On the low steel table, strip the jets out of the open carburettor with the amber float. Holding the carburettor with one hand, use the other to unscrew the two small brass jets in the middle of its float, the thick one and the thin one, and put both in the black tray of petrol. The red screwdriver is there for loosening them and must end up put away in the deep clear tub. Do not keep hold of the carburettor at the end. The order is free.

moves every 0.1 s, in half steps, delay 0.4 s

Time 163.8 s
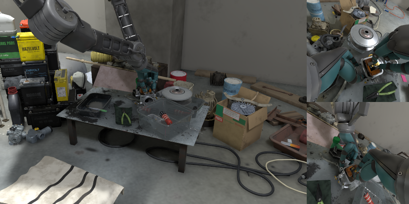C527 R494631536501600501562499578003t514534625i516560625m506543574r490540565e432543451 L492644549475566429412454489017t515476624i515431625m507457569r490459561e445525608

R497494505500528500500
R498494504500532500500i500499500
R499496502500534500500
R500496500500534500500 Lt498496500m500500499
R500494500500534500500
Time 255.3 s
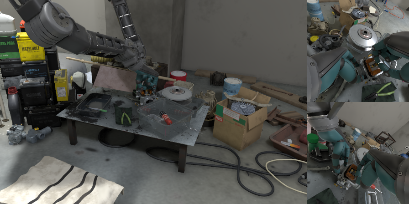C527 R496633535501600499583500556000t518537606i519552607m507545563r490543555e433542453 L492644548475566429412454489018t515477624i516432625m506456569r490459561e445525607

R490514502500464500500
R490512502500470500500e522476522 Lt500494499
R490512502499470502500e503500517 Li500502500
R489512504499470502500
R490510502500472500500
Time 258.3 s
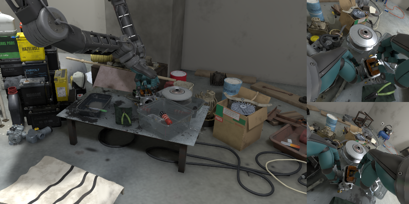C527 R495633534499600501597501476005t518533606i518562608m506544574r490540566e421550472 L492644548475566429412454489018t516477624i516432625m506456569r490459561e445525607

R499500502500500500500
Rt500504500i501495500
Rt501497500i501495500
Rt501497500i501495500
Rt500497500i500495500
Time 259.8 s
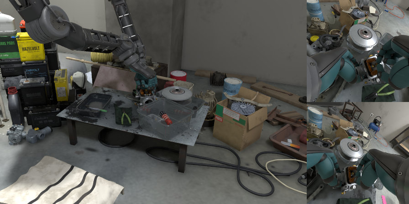C527 R495634535500600500598500478000t517536605i519552607m506544573r490540564e421551469 L492644548475566429412454489018t515477624i515432625m506456569r490459561e445525607

R495510506502418501500m500500497r500501497e562452464
R495510502502434501500
R493510501499444502500m500500497r500501497
R492510503499448502500
R494510504499458502500i504483488m500500497r500501498
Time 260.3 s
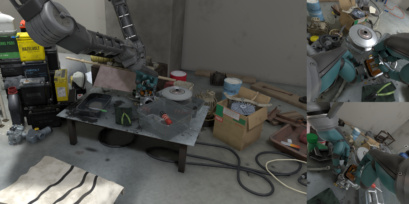C527 R495634535500600499584500554000t519536605i519552607m506544568r490540560e433542453 L492644548475566429412454489018t515477624i515432625m506456569r490459561e445525607

R493510501499468502500
R494510499500472500500e531470524
R496510500500472500500m500501499r500501499e511490519
R496510500500472500500
R496510500500472500500
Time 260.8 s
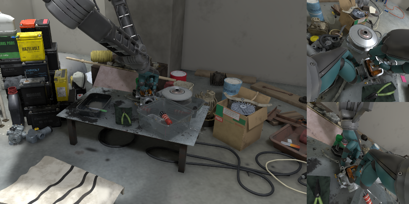C527 R496634535500600500551500586000t519536605i519552607m506544564r490542556e448529455 L492644548475566429412454489018t516477624i515432625m506456568r490459561e445525607

R496508500500476500500
R498504499
R501500498t500509495i502490494
R502500496t500501499i500499499
R504498497t500498500i500502500
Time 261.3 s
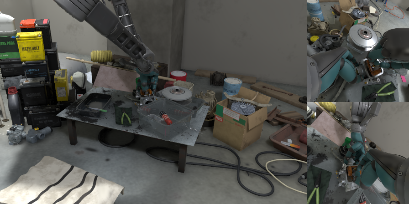C527 R496634535501600500529499596000t519536605i519552607m506545563r490543555e447530457 L492644548475566429412454489018t516477624i515432625m506456568r490459561e445525607

Rt500495501i499504500
Rt500495500i499505500
Rt500499500i499507500m500499502r500499502
Rt499501500m500499506r500499505
Rm500498507r500499506
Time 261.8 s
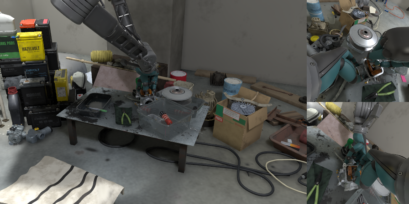C527 R496633535501600500526500597000t519535605i519553607m506545563r490543555e447530457 L492644548475566429412454489018t516477624i516432625m506456568r490459561e445525607

Rm500499507r500499505
R500500500500504500500t499500500i500501500m500500503r500499505
R500502500500516500500m500500502r500499504
R498502499499526502500m500500502r500499503
R498500499500528500500e516480495
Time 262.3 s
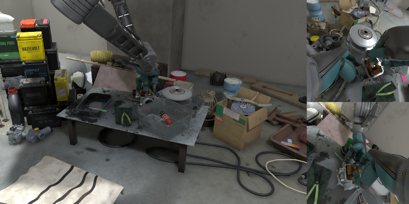C527 R496633535500600500526500597004t519533606i518560608m507543569r490542561e447530457 L492644548475566429412454489018t516477624i516432625m506456569r490459561e445525607

R498500499500526500500m500501502r500500501
R495500502500528500500
R496500503500534500500
R496500503500538500500
R498500499500540500500
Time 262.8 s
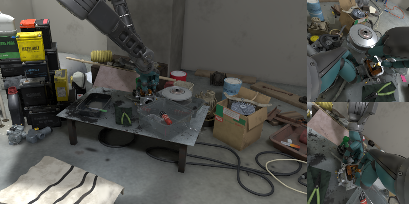C527 R496633534501600500542500591004t518533606i518561608m507543573r490540565e450526455 L492644548475566429412454489018t516477624i516432625m506456569r490459561e445525607

R500500500501544498500
R500500500501558498500e442552505
R498500499500570500500
R497500501501574498500
R496500503499574497500
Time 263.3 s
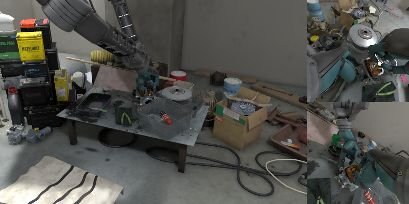C527 R495633534499600500569501572004t518533606i518561608m507543574r490541566e438538451 L492644548475566429412454489018t516477624i516432625m506456568r490459561e445525607

R496500503498574499500e466526555
R496500503498574499500
R497498501499574497500
R495498502500562500500
R494500504500534500500
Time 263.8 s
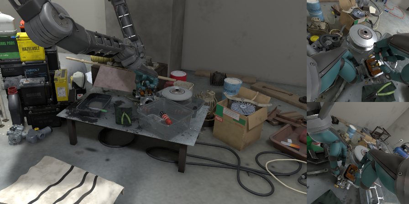C527 R495633534500600500599500517004t518533606i518561608m507543574r490541566e425549460 L492644548475566429412454489018t516477624i516432625m506456568r490459561e445525607

R498500504
hold
Rt500504500i501495500
R499500502500500500500
hold
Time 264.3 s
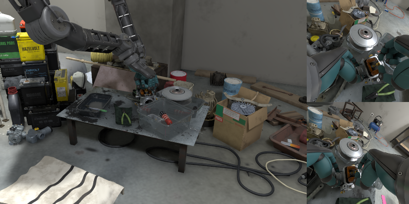C527 R494633534500600500595500468004t518533606i518561608m507543574r490541566e421550472 L492644548475566429412454489018t516477624i515432625m506456569r490459561e445525607

Ri500495500
Rt500501500i500495500
Rt499502500i500495500
Rt500502501
Rt500503501i500500499
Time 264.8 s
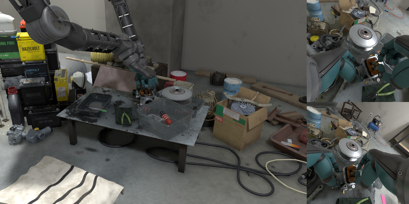C527 R494633534500600500595500468000t518537606i519556608m507543574r490541566e422550472 L492644548475566429412454489018t516477624i515432625m506456569r490459561e445525607

Rt500504500i500500499
Rt500504500
Rt500504497i501494497m500500499r500500499
Rt502510493i503487492m500500497r500500497
Rt503516488i504482487
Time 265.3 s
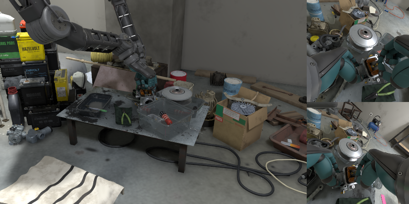C527 R494633534500600500595500468000t518540606i519553608m507543574r490541566e422550472 L492644548475566429412454489018t516477624i515432625m506456569r490459561e445525607

Rt503516489i504484488m500500497r500500497
R497504501i504484489m500500497r500500497
R495510502m500500497
R494512504499486502500m500500497r500500497
R493514505499454502500m500500497r500501497e510496458
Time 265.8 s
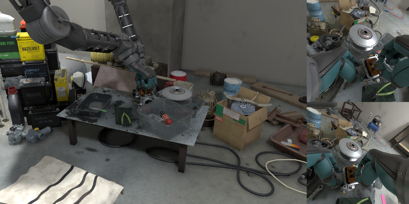C527 R494633534500600500595500468000t517541606i519551607m507544571r490541563e422550472 L492644548475566429412454489018t515477624i516432625m506456569r490459561e445525607

R492514503499424502500m500500497e519492431
R494512499499412502500m500500497r500501497e527484424
R494512499500410500500m500500497r500501498e537474434
R496514500500410500500m500501498
R496514498499414502500r500501499
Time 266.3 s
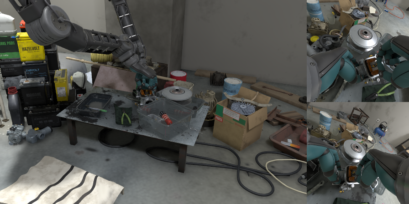C527 R495633535500600500600500497000t517541605i519551607m507544566r490541558e424549464 L492644548475566429412454489018t516477624i515432625m506456569r490459561e445525607

R496512498499430502500m500501499
R495512497501442503500
R494514499501448503500
R495514497499458502500
R496514496499470502500
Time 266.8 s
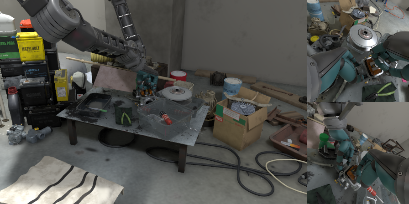C527 R495633535501600500574500567000t517541605i519551606m507545563r490543556e436539452 L492644548475566429412454489018t516477624i515432625m506456569r490459561e445525607

R493514496499478502500
R496514494497480501500t502514492i503487492m500501498r500501498
R496514494497478501500t501509495i502491495m500501497
R496512496498478499500t501504498i501496498r500501498
R493512496500478500500t500500501i500500501r500501499
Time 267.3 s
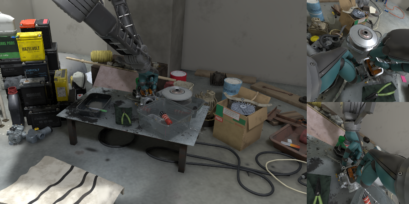C527 R495633535500600501547499588000t518541605i519551606m507545563r490543556e450526455 L492644548475566429412454489018t516477624i515432625m506456569r490459561e445525607

R494512495500478500500m500499503r500499502
R494510495499482502500t500500501m500498505r500498504
R498506495t500503500i500497500m499498506r500498505
R498502495m499499505r500499504
R500500496t500499501i500502501m500500504r500499504
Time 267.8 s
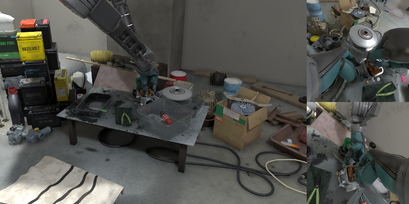C527 R496634535501600500529499596000t518540604i520551606m507546560r490544554e449527457 L492644548475566429412454489018t516476624i515432625m506456569r490459561e445525607

R500500496t500494501i499508501m500500503r500499506
Rt500492502i499510501m500498505r500499506
R498502499500502500500t500495501i498509501
R497502501500510500500m500499503
R499500502500516500500i500501501m500501502
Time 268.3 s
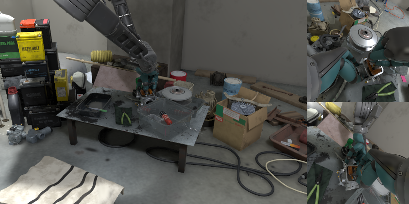C527 R496633535500600500526500597000t518539605i519553607m506544568r490541562e449528457 L492644548475566429412454489018t516477624i515432625m506456569r490459561e445525607

R500500500500518500500i500499500e524470505
R500500500500520500500e528464512
R500500500500520500500m500501501
R492500503502518501500m500501501
R494500504502518501500
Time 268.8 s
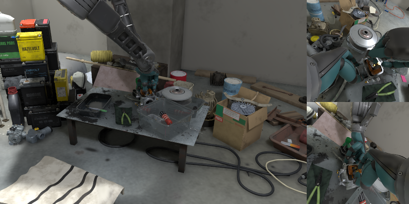C527 R496633534500600500535500594004t517533606i518562608m506542573r490540566e451525457 L492644548475566429412454489018t516477624i515432625m506456569r490459561e445525607

R496502500500520500500
R501500498498520499500
R500500500500530500500
R502500501500544500500
R501502498499552497500e438558490
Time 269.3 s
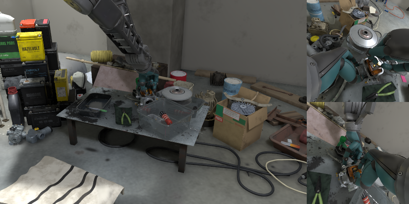C527 R495633535500600500551500586004t518533606i518561608m506543574r490540566e450526455 L492644548475566429412454489018t516476624i515432625m506456569r490459561e445525607

R498502499499562497500
R497500501501576498500
R497500501501586498500e445546540
R496500503499588497500
R498498504499588497500e473524569
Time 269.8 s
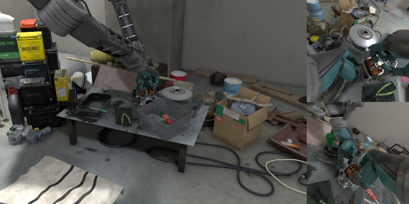C527 R495633534500600500581501559004t517533606i518561608m506543574r490541566e436540451 L492644548475566429412454489018t516477624i515432625m506456569r490459561e445525607

R496498504500588500500
R496498504500570500500
R496500504498534499500
R499500502498508499500
R500500500
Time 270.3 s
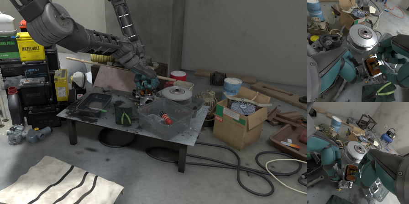C527 R495633533500600500599500483004t518533606i518561608m506543574r490541566e425548466 L492644548475566429412454489018t516477624i515432625m506456569r490459561e445525607

Rt500504500i501495500
hold
Ri501495500
Rt500502500i500495500
Ri500495500
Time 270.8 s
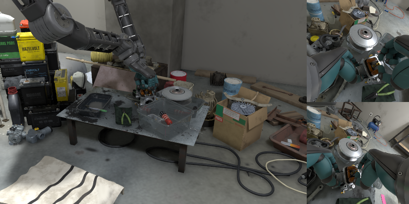C527 R494633533500600500595500468003t518534606i518560608m506543574r490540566e424549471 L492644548475566429412454489018t516477624i515432625m506456569r490459561e445525607

R500500500t500502500i500495500
Rt500503500
Rt501503498i501496498
Rt501510493i502490493m500500498r500500498
Rt503516488i504485488m500500497r500500497
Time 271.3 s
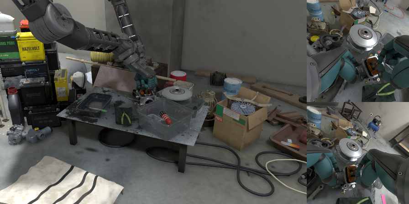C527 R494633534500600500595500468000t518538607i519553609m506543574r490540566e424549471 L492644548475566429412454489018t516477624i515432625m506456569r490459561e445525607

R497504501t502518487i503484487m500500497
R495510502t502519487i503482487m500500497r500500497
R494512504m500500497r500500497
Rm500500497
Rm500500497r500501497
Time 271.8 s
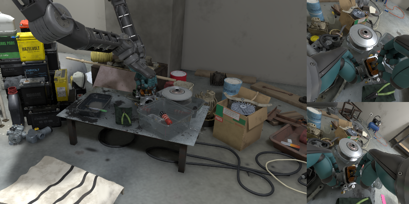C527 R494633534500600500595500468000t518538607i519553608m506544571r490541563e424549471 L492644548475566429412454489018t516477624i515432625m506456569r490459561e445525607

hold
R491512505i504482487m500500497r500501497
R494512504499480502500
R494512504499446502500m500500497r500501498e512496453
R495514502499420502500e521488430
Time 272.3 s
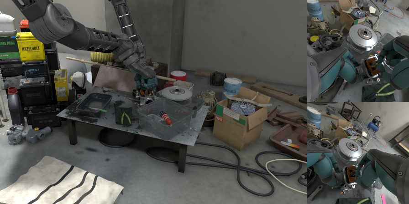C527 R494633534501600500595499468000t518538607i519553608m507544567r490541559e424549471 L492644548475566429412454489018t515477624i515432625m506456569r490459561e445525607

R495514502499410502500e530480430
R494514504499410502500m500501499r500501499e538470441
R492514507499408502500e551458456
R490514506499416502500e557450475
R491514505501432503500
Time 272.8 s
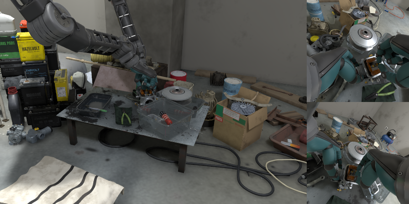C527 R495633534500600500599500517000t518538606i519553608m507544563r490543556e428546458 L492644548475566429412454489018t515477624i515432625m506456568r490459561e445525607

R489514504501442503500
R488514505499448502500
R489514504500462500500
R487514505500474500500
R481514506501478503500
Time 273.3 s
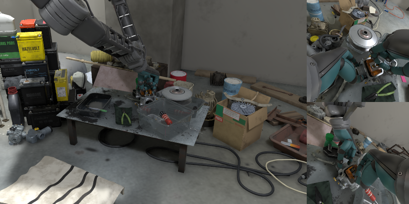C527 R496633534500600500566500575000t518537606i519553608m507545563r490543555e443533452 L492644548475566429412454489018t515477624i515432625m506456568r490459561e445525607

R487514505499482502500e543444562
R493516501498484499500e535446573
R491514500498482499500e522458569
R488512501499480502500e508480546
R489512499499480502500e497500523
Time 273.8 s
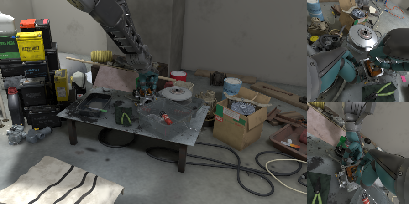C527 R496633535500600501545499589000t517537606i519552608m507545563r490543555e456519461 L493644548475566429412454489018t515477624i515433625m506456568r490459561e445525607

R489512499497482501500e496508513
R489512499497484501500e495508511
R492508498e497506505
R493504496t502513493i503488493e498504499
R496502496t500503498i500497498e500502496
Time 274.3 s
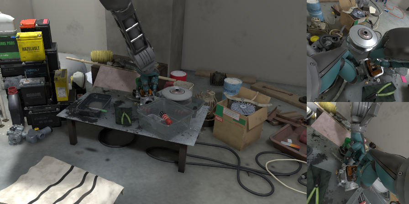C527 R496633535501600501530499595000t518537606i519552608m507545563r490543555e459512470 L492644548475566429412454489018t515477624i515432625m506456568r490459561e445525607

R497502496500498500500t500498500i500501500e500502496
Rt500496500i500504500e499502497
R497502496500510500500t500493501i499508500m500500501r500499501
R496502498500542500500t500497500i499508500m500499505r500498505
R495502502500570500500i499505500m500498507r500497506
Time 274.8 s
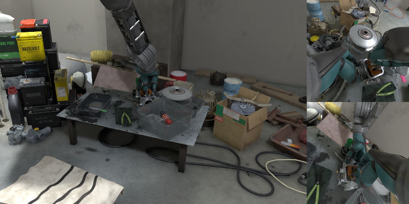C527 R496633535500600500526500597000t518537606i519553608m507545563r490543555e459512470 L492644548475566429412454489018t516477624i516432625m506456568r490459561e445525607

R496500500500582500500m500498508r500498508e454572421
R499498497498584499500m500500506
R501498498501586498500m500500502r500500504
R500500500501588498500m500501502e450562502
R497500501501590498500m500501502
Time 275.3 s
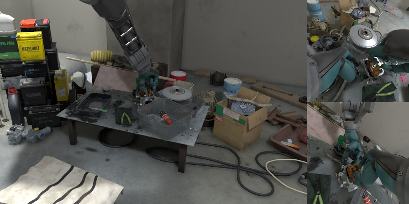C527 R495634534499600500564501577004t518533606i518561608m507543570r490540562e454521458 L492644548475566429412454489018t516477624i516432625m506456568r490459561e445525607

R497498505499590497500e467540548
R496500504499590497500
R496500504501582498500
R494500504500552500500e485510548
hold
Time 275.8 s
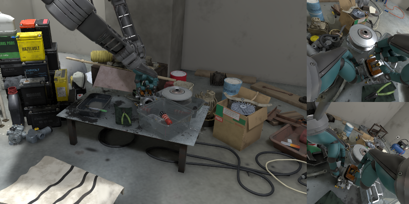C527 R495633533499600500600501507005t518533606i518561608m507544574r490540566e442536459 L492644548475566429412454489018t516477624i515432625m506456568r490459561e445525607

R502500501498502499500
Rt500504500i501495500
hold
R498500504t500504500i501495500
Ri500495500
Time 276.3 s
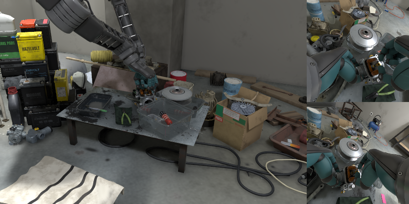C527 R494633534500600500595500468005t518533606i518561608m507544574r490540566e438539469 L492644548475566429412454489018t516477624i515432625m506456568r490459561e445525607

Ri500495500
Rt500497500i500497500
Rt501501498i501497498m500500499
Rt501506496i502494495m500500497r500500497
Rt501510495i502492495
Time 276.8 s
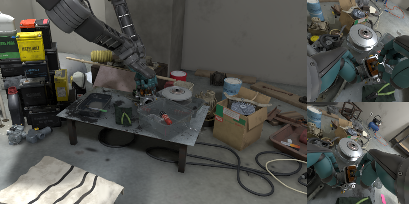C527 R494633534500600500595500468000t518537606i519554608m507544574r490540566e438539469 L492644548475566429412454489018t516477624i515432625m506456568r490459561e445525607

R496506503i501491495m500500497r500500497
R494512504500494500500t501510495m500500497r500500497
R496512504500464500500t502511495i498491494m500500497
R496510503500432500500i499490494m500500497r500501498
R497510501499414502500t503512495i500489493m500500497r500501498e528474438
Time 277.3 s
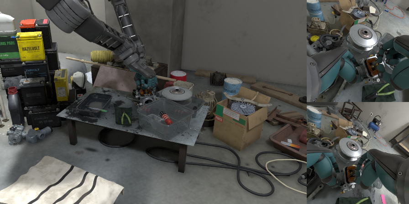C527 R494633534500600500595500468000t518537606i523552607m507544571r490540563e438539469 L492644548475566429412454489018t515477624i515432625m506456568r490459561e445525607

R497510501499410502500t504512494i503488492e533466447
R498510504501408503500i503487492r500501498e535460461
R496510504501408503500e538452481
R495510506501410503500t502514493i503486491m500500499e547442508
R493512505499410502500e554432540
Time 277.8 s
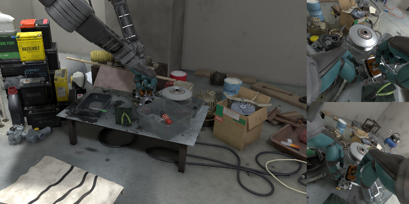C527 R495634534501600499597500525000t517537605i519553608m507544566r490541559e443534458 L492644548475566429412454489018t516477624i515432625m506456568r490459561e445525607

R495510506500416500500
R496508504502422501500t501516492i503485489m500501499r500500499
R496506503499444502500e516466571
R499500502499474502500m500501499r500501499
R499500497t499508496i501492495
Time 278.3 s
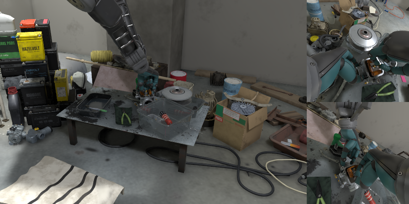C527 R495634534501600500549500587000t519537605i519553608m507544565r490542558e456518462 L492644548475566429412454489018t516477624i515433625m506456568r490459561e445525607

R502498496500498500500t500499500i500500499m500499501r500500501
Rt500497500i500502499m500499501
Rt500494501i500504499
Rt500496500
Rt499499500i499506501m500500503r500499503
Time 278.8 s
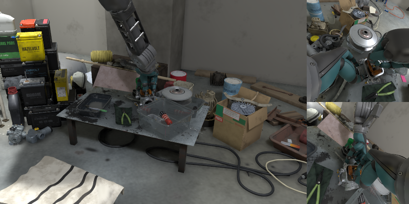C527 R495634535500600500526500597000t520538606i519554608m507545564r490543557e459513470 L492644548475566429412454489018t516477624i516432625m506456568r490459561e445525607

R497500501m500500506r500499505
Rt498500500m499500506r500499505
Ri500501500m499500505r500499505
R500500500500520500500t499499501
R497502501500548500500m500500502
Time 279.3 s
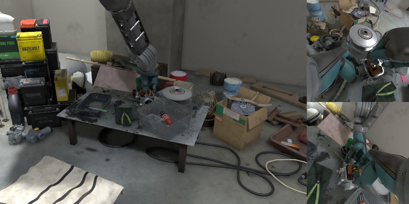C527 R496633534500600500525500597003t519534606i518560608m507544568r490541561e459513470 L492644548475566429412454489018t516477624i516432625m506456568r490459561e445525607

R496502500500568500500m500500502
R496500498500574500500e460562431
R497500496500574500500
R500498500501574498500
R500500500501574498500e457552497
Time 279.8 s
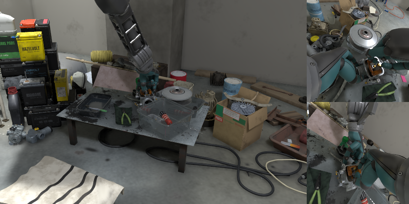C527 R495634535500600500552500585005t518533607i518561608m506544573r490540565e456518461 L492644548475566429412454489018t516477624i516432625m506456568r490459561e445525607

R498500499501574498500
R497500501498574499500
R496500500498574499500e475532541
R495500502498574499500
R495500502500572500500
